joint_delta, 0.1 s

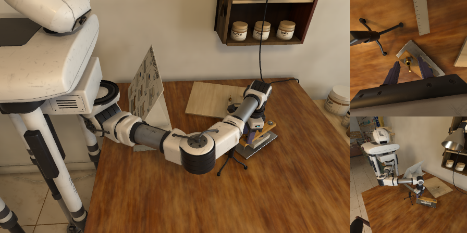R joints 41 96 -88 93 -83 91 -129, 779 57 895, -1 1 -100, -3 100 1, 47. Torso joints 585. Base. Camera 444 -659 1616, 4 76 -65, 100 -5 0

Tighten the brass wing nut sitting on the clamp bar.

R501500500502500500506460 B500500500
